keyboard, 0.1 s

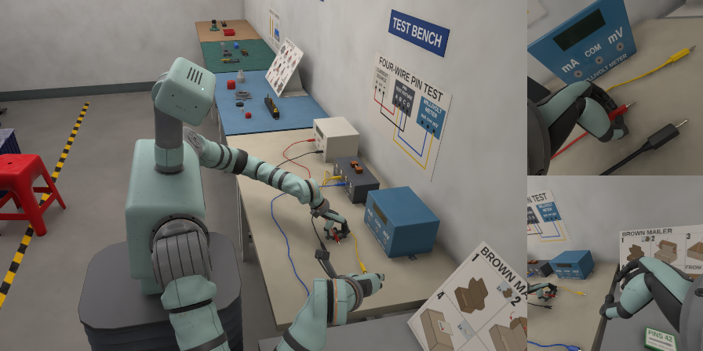R 200 654 635, -4 61 79, 100 0 4, 17, tips 14 19 90, 14 60 91, 6 37 62. L 239 892 1035, 3 95 -31, -98 -3 -19, 7, tips 15 -25 90, 15 -52 92, 5 -36 62. Base. Camera 1709, 0 52 85, 100 1 0

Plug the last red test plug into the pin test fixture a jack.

L> x5 index 1 1 0
